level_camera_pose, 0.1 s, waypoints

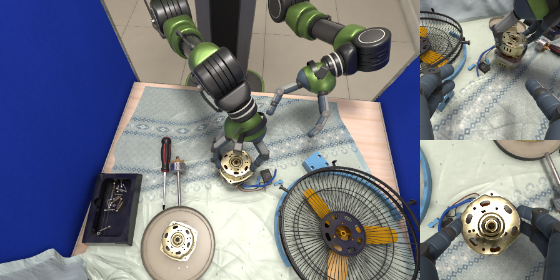R 41 556 218, -13 92 -37, -97 -5 22, 67, tips 0 -42 144, 12 43 146, -12 43 146. L 182 521 316, -50 48 -72, -82 0 58, 96, tips 0 57 145, 12 -55 147, -12 -56 147. Camera 641, -4 89 46, 100 4 0
R510639305487592463403495522067t500500500i500500500m500500500 L546630329450548428418500558096t500500500i500500500m500500500

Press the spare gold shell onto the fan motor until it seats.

R510642304487592463403496523053t500538489i500466493m500466493 L546630329450548428418500558095i500499500
